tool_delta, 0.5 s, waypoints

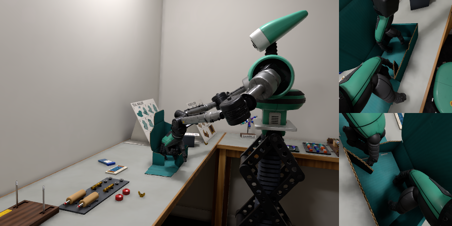R 35 464 1695, 25 96 12, -92 28 -29, 49, tips 15 18 124, 25 84 125, 7 81 127, -10 40 66, -22 39 60. L 71 439 1551, 27 96 -1, 53 -16 -83, 49, tips 15 -3 124, 16 -91 125, 6 -43 74, -10 -40 66, -21 -39 60. Base. Camera 1292, 1 14 99, 100 -5 0

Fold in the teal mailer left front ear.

R499498519506498500499t500500500i500503501m500494498r500500500l500500500 L428535505526476518484t500489486i500513482m500500500r500501500l501500500 B500500500
